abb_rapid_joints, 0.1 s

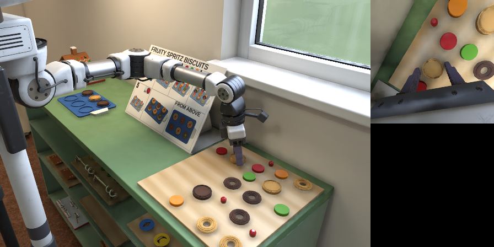R joints -3 87 92 96 101 81 139, 646 -406 30, 12 -14 -98, -78 -62 -1, 61. Torso joints 621. Camera -80 -787 560, 69 56 -46, 64 -77 0
MoveAbsJ [-3.2,86.6,91.5,95.6,100.6,81.4,138.5], vmax, fine, tool0;
g_MoveTo 60.9;
Set_torso [620.9];

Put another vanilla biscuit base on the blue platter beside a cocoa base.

MoveAbsJ [-3.2,86.5,91.7,95.6,100.8,81.2,138.5], vmax, fine, tool0;
g_MoveTo 57.9;
